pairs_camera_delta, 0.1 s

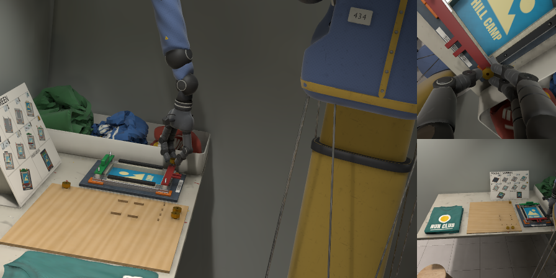R -117 63 2288, -17 94 31, -70 -33 63, 15, tips 0 -20 176, 15 18 178, -15 16 178. Camera 803, 15 -95 -28

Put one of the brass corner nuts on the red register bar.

position x=-1 y=+6 z=+2 grip=-15 thumb thumb_x=+0 thumb_y=+7 thumb_z=-2 index index_x=+0 index_y=-7 index_z=-2 middle middle_x=+0 middle_y=-4 middle_z=-1
